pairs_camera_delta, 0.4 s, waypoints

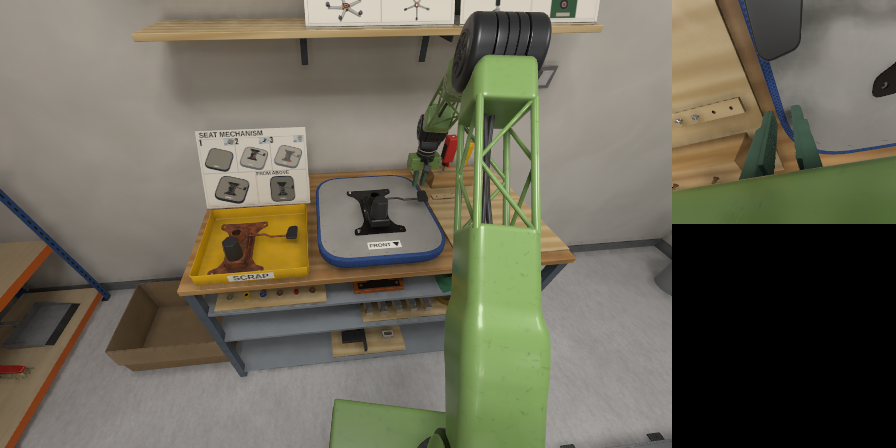R 329 -154 1111, 0 72 69, -99 8 -9, 20. Base. Camera 1534, 0 -72 -69

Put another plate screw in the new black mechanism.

position x=+156 y=+9 z=+31 rotation rx=+0.0 ry=+0.2 rz=-0.1 | base forward=+0 left=+0 turn_left=+0.0
